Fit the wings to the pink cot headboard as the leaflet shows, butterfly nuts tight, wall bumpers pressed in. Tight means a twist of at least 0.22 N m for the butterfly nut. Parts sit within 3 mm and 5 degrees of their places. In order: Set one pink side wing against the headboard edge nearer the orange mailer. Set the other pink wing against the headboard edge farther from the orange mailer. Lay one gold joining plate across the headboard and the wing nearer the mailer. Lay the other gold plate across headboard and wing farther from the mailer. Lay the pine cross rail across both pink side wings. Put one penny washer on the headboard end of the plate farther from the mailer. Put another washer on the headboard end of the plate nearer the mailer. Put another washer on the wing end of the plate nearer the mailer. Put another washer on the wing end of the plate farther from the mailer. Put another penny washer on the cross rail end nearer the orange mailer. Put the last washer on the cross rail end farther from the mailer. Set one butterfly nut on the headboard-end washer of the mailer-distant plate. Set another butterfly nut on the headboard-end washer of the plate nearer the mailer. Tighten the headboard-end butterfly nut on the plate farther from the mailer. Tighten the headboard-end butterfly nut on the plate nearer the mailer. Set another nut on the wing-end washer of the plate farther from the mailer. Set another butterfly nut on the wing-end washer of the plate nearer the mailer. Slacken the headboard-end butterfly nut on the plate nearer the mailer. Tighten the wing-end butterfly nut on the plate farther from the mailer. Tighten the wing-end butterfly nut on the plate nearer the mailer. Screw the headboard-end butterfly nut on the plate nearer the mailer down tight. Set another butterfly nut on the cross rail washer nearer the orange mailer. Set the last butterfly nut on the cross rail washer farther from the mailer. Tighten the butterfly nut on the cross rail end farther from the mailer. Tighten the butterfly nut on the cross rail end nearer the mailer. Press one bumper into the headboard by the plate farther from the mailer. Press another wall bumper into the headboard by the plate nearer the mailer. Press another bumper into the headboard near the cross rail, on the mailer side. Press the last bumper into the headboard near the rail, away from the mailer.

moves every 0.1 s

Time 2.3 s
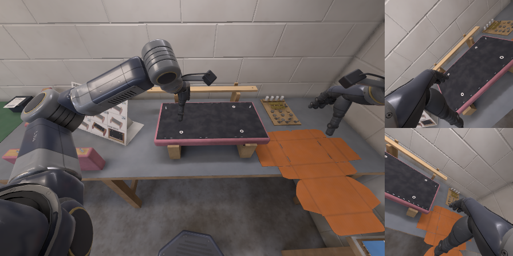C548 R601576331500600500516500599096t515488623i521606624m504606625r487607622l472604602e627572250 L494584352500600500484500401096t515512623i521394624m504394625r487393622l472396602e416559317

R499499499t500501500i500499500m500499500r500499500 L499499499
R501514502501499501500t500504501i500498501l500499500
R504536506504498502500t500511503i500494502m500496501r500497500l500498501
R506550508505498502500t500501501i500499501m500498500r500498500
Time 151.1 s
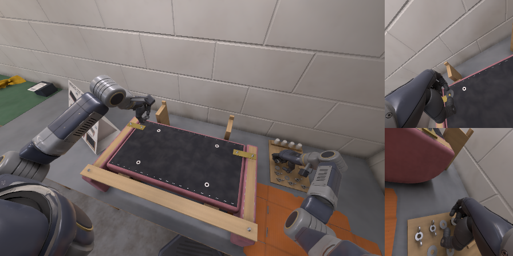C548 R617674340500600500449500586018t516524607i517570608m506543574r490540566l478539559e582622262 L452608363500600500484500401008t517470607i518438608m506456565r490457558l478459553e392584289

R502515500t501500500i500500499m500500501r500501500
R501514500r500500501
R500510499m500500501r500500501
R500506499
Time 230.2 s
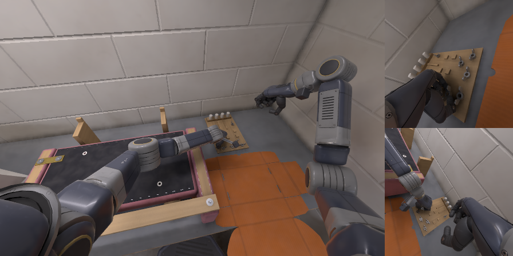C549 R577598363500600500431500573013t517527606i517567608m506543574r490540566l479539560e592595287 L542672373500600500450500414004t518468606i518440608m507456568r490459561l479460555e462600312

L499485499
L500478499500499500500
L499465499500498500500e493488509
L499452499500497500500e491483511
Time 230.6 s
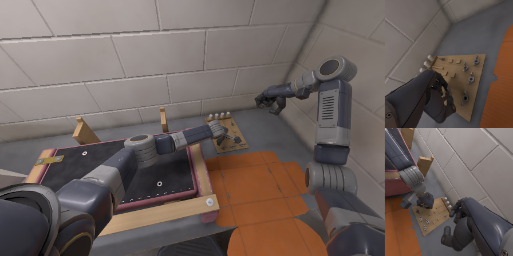C549 R577598363500600500431500573013t517527606i517567608m506543574r490540566l479539560e593595287 L542662373500600500451500413004t518468606i518440608m507457568r490459561l479460555e459597315

L499447498500496500500e493481511
L499446498500496500500i501503498e496480510
L499446498500497500500t500498499i501504498r500499499l500500499e498479510
R498502499 L498447498500497500500m500499499r500499498e499477510
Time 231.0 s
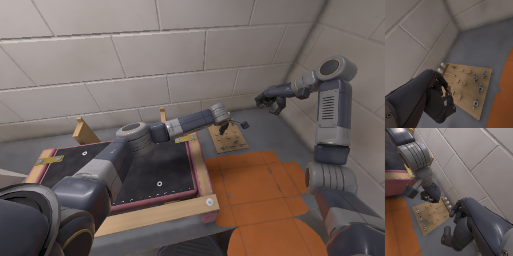C549 R577598363500600500431500573013t517527606i517567608m506543574r490540566l479539560e593595287 L542638373500600501456501410004t518468606i519440608m507457568r490459561l478460555e456588319

R491518499 L494448499499496500500t500497499i500504498m500499498l500499498
R482535500 L489448499499496500500t500497498i500505498m500500497r500499498
R479542500 L480452497500496500500m500500497r500499498l500499498
R478542500 L471456497500496500500t500496498i501506498r500499498
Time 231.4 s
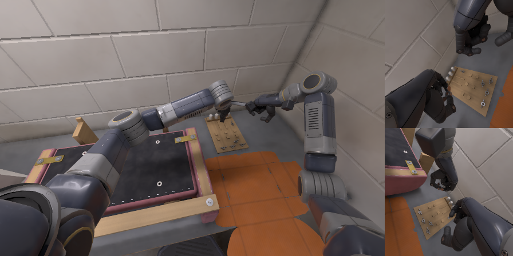C549 R571611363500600500431500573013t517527606i517567608m506543574r490540566l479539560e588603284 L537616372500600501462501408004t518467606i518440608m507456565r490458558l478459553e452579323

R478542500 L463463497500495500500m500499498r499499498e474486503
R479542500 L457470496500495500500e469488501
R480542500 L453477496499496500500
R480542500 L450482496499496500500
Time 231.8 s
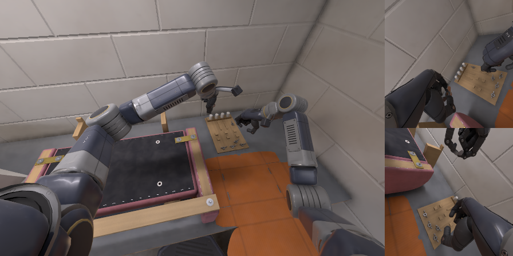C549 R562630364500600500431500573013t517527606i517567608m506543574r490540566l479539560e583612278 L519602371500600501469501405005t518467607i518441608m507455563r490457556l478458552e439575323

R480542501 L448488496500496500500
R480542501 L447492496500496500500e461503487
R480542500 L447496496499496501500e461503484
R480542500 L448498496500497501500e463506481
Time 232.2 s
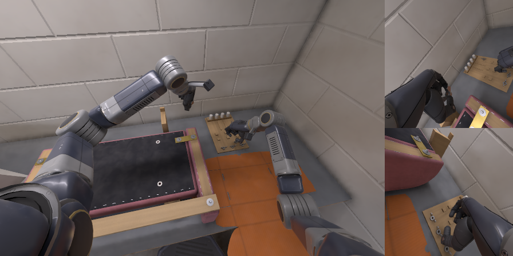C549 R554649364500600499431501573013t517527606i517567608m506543574r490540566l479539560e577618274 L496598370500600501475501403005t518467607i518441608m507455563r489457556l478458552e421577317

R480542500 L448499496500497500500e465509478
R481539500 L448499496499496500500e466508476
R489523499 L447500495499496501500
L448500495500497501500
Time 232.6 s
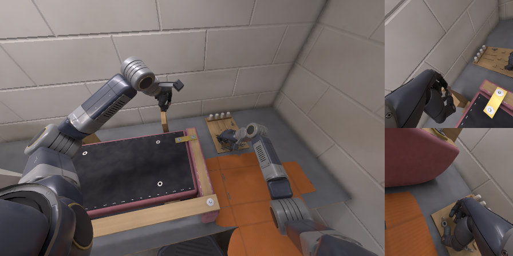C549 R547665365500600499431501573013t517527606i517567608m506543574r490540566l479539560e573621271 L472598368500600500480500402005t518467607i518441608m507455563r489457556l478458552e406581306

L449499496500497500500
L452499496500497500500e478505474
L471499497
L491499498
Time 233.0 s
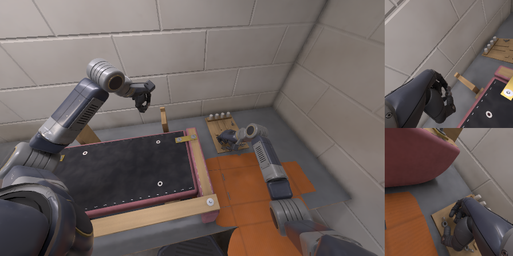C548 R547665365500600500431500573013t517527606i517567608m506543574r490540566l479539560e573621272 L453598368500600501484501401005t518467607i518441608m507455563r489457556l478458552e397584295

hold
hold
hold
hold
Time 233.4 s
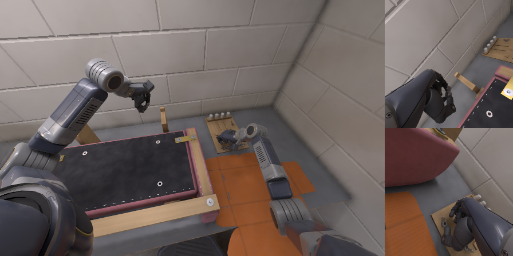C549 R546665365500600500431500573013t517527606i517567608m506543574r490540566l479539560e573621271 L453598367500600500484500401005t518467607i518441608m507455563r489457556l478458552e396584295

L502500498
hold
hold
hold
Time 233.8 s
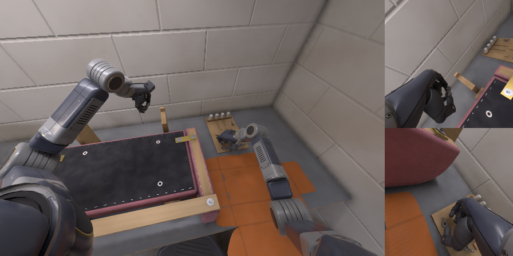C549 R547665365500600500431500573013t517527606i517567608m506543574r490540566l479539560e573621271 L453598367500600501484501401005t518467607i518441608m507455563r489457556l478458552e397584295

R501507499
R501515500500499500500
R501514499
R501509500
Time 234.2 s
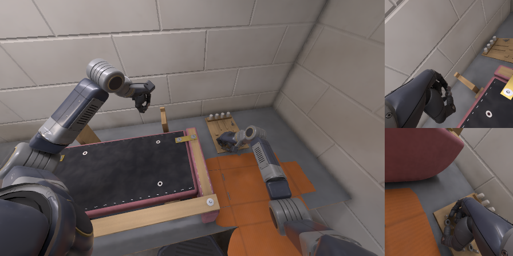C549 R547670365500600500431501572013t517527606i517567608m506543574r490540566l479539560e573621272 L453598367500600500484500401005t518467607i518441608m507455563r489457556l478458552e397584295

R501506499
R501504499
hold
hold
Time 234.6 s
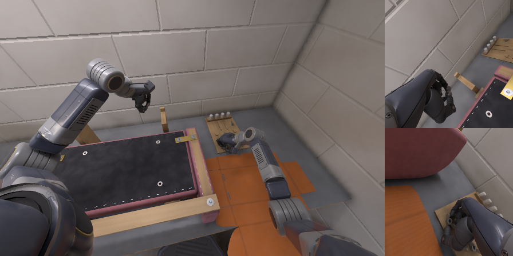C549 R547672365500600500431500572013t517527606i517567608m506543574r490540566l479539560e572621272 L453598367500600500484500401005t518467607i518441608m507455563r489457556l478458552e397584295

Rt500504500i500496500
Rt501505500i501495500
Ri501495500
Ri500495500
Ri500495500 Lt499497499i501506496l500500499
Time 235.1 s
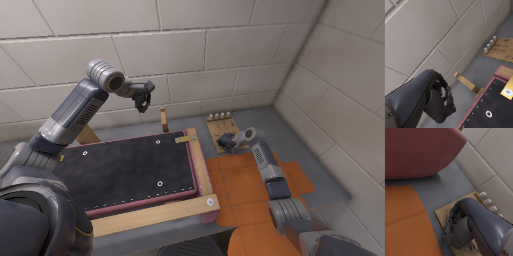C549 R547672365500600500431500572005t518532606i518561608m506543574r490540566l479539560e572621272 L453598367500600500484500401005t518467607i518441608m507455563r489457556l478458552e397584295

Rt500501500i501495500
Rt500499500i501499499r500500499
Rt500502499i501498498m500500498r500500497l500500498
Rt500503498i500497497m500500497l501500497
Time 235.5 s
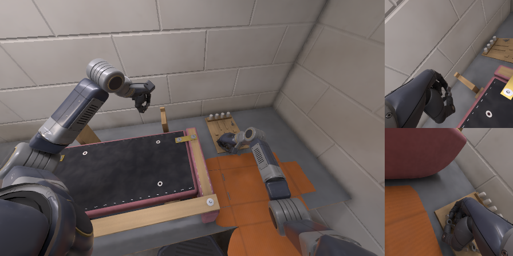C549 R547672365500600500431500572005t518531606i519559608m506543574r490540566l479539559e572621272 L453598367500600500484500401005t516468607i518441607m507455563r489457556l478458551e397584295

Rt500505498i500495498m500500497r500500497
Rm500500497r500500497l501501497
Rm500500497r500500497
Rm500500497r500500497l500500498
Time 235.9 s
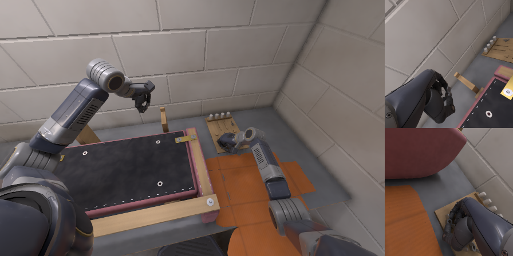C549 R547672365500600500431501572003t518533606i518559608m506543570r490540562l479540556e572621272 L453598367500600500484500401005t516468607i518441607m507455563r489457556l478458551e397584295

Rm500500497r500500497l500500498 L501499499500498500500
R500496499 L503502502500492500500
R500491499m500500497r500501497l500501498 L505505504500487500500
R503486498500502500500 L506506505500484500500
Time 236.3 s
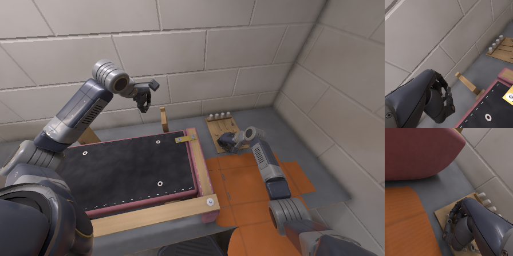C549 R547670365500600500431500572003t518533606i518559608m507543567r490540559l479540553e573621272 L454599369500600500495500400005t516468607i518441607m507455563r489457556l478458551e398584298

R508481497500504500500m500500497l500501498 L506507505500483500500
R516470495500508500500m500501498r499501499 L505507506501484500500
R525460494500513500500 L505506505501484500500t501496498e510496512
R529456493500515500500 L505506505500483500500
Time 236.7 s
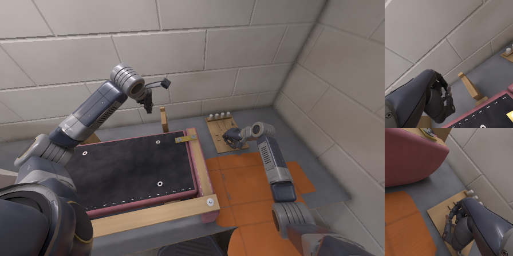C549 R554658364500600500440500580003t518533606i518559608m507544564r490541557l478541552e575622269 L456603372500600501520501402005t516468607i518441607m507455563r489457556l478458551e403583302

R530456493500515500500t501503498m500501499r500501499 L506506505500483500500
R529457493500515500500 L506507505500484501500
R529456493500515500500e512493504 L505507506500484501500
R529456493499515500500 L505506506500484500500
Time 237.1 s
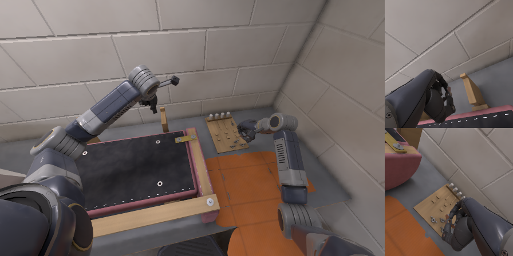C549 R567638361500600500461500592004t518533606i518559608m507545563r490542556l478541551e578621268 L458606375500600501545501411005t517468607i518441608m507455563r489457556l478458551e410583308

R529456493499515500500 L505506505500485500500
R529456493500515500500 L503503502500491500500
R528456493500515500500
R528456493500516500500
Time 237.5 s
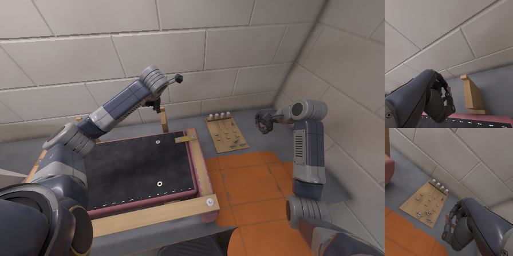C549 R579619358500600500484500599004t518533606i518559608m507545563r490542556l478541551e583616273 L460608376500600500557500418005t517468607i518441608m507455563r489457556l478458551e414583311

R526459494500514500500
R516475495499508500500
R505492498
R500499499500501499500 L500500499
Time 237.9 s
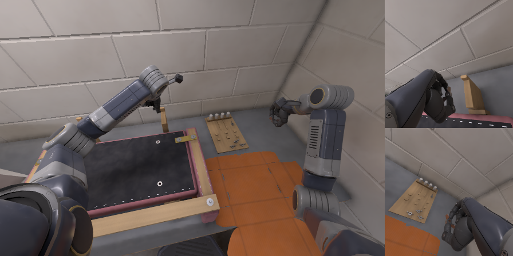C549 R587607356500600500498500600004t518533606i518559608m507545563r490542556l478541551e587611277 L460608376500600500557500418005t517468607i518441608m507455563r489457556l478458551e414583311

hold
hold
R500500499500499500500
hold
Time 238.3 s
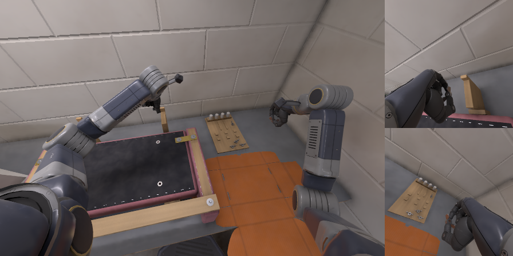C549 R587607356501600500498500600004t518533606i518559608m507545563r490542556l478541551e587611277 L460608376500600500557500418005t517468607i518441608m507455563r489457556l478458551e414583311

hold
L499500499
hold
hold
L500499499
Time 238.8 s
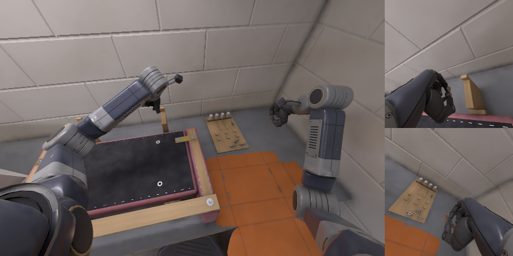C549 R587608357500600500498500600004t518533606i518559608m507545563r490542556l478541551e587611277 L459608376500600500557500418005t517468607i518441608m507455563r489457556l478458551e414583311

hold
R500497499 L500497499
R500490499e502490500 L500490499e500489501
R499482499e501482500 L500482499e500480501
R500479498e500479500 L499479498e501478501
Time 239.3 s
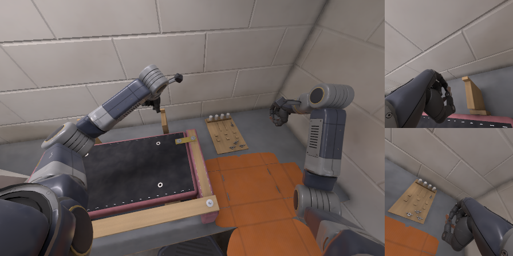C549 R587607357500600500498500600004t518533606i518559608m507545563r490542556l478541551e588610277 L459607376500600500557500418005t517468607i518441608m507455563r489457556l478458551e414582311

R500481498e500481500 L499481498e501481500
R500487499e500486500 L500486499e501486500
R500495499
R500499499 Lt502496498i501505498
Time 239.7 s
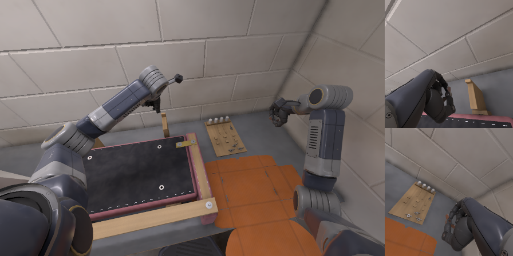C548 R587608357500600500498500600004t518533606i518559608m507545563r490542556l478541551e588611277 L459608377500600500557500418005t517468607i518441608m507455563r489457556l478458551e414583311

hold
hold
hold
B499502501
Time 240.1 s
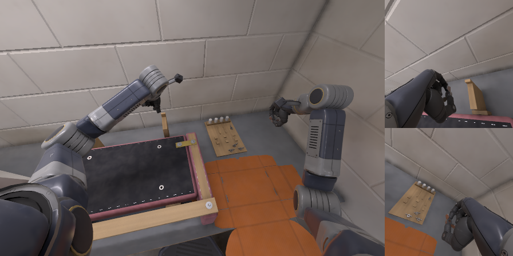C549 R587607356500600500498500600004t518533606i518559608m507545563r490542556l478541551e588611277 L459608376500600500557500418005t518468607i518441608m507455563r489457556l478458551e414582311

B496508508
B490519519
B483531531
B478541541
